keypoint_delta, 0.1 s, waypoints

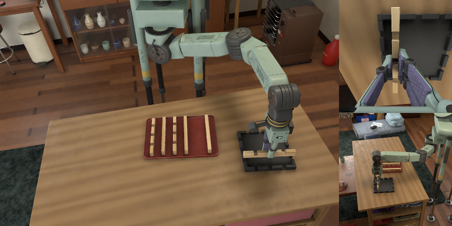R 265 841 610, 0 100 -1, 1 1 100, 11. Base. Camera 906, -6 72 69, 100 8 0

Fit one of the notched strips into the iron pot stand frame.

R500503500500500510500500487 B500500500
